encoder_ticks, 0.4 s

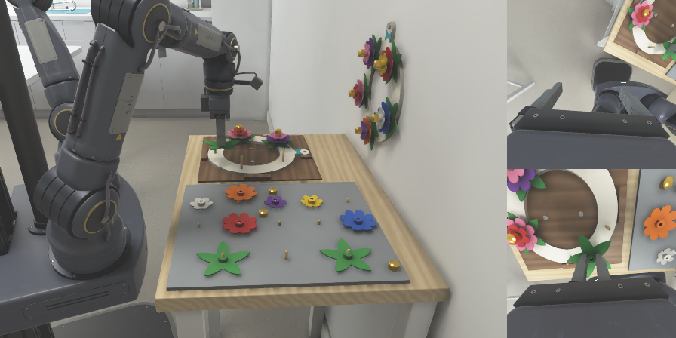R joints -35 28 5 95 -19 71 66, 390 0 77, 0 0 -100, -31 -95 0, 16. L joints -17 -11 -2 91 -20 104 10, 299 278 251, 0 0 -100, 0 -100 0, 110. Torso joints 401. Base. Camera 127 -875 473, 33 82 -47, 93 -37 1
1652,2368,2103,3130,1835,2858,2798,16,1858,1928,2026,3079,1815,3236,2166,110,401,0,0,2048

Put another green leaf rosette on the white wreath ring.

1598,2446,2114,3054,1841,2869,2854,16,1858,1927,2025,3079,1816,3236,2166,110,401,0,0,2048
